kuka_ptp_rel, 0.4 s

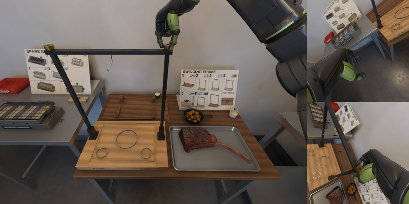R joints 109 19 -65 68 87 -89 12, 552 -39 1300, 1 -1 -100, 77 64 0, 16, tips 17 25 124, 15 67 125, 7 44 70, -10 42 61, -21 41 56. L joints 90 138 -89 114 104 -57 -23, 179 579 1024, -1 -1 -100, -100 -9 2, 42, tips 15 -18 124, 24 -75 125, 7 -76 125, -10 -40 66, -22 -39 60. Torso joints 458. Base. Head 0 41. Camera 105 4 1436, 76 0 -65, 0 -100 0

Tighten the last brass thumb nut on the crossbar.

R: PTP_REL {A1 0.08, A2 -0.21, A3 -0.05, A4 -0.04, A5 -0.06, A6 -0.03, A7 0.15}
R: GRIP(9.3)
R: SET_thumb({thumb_x -19.0, thumb_y 9.1, thumb_z -0.1})
R: SET_index({index_x 17.8, index_y -8.3, index_z -0.5})
L: PTP_REL {A1 0.12, A2 -0.07, A3 -0.15, A4 -0.33, A5 0.13, A6 -0.05, A7 -0.31}
L: GRIP(42.5)
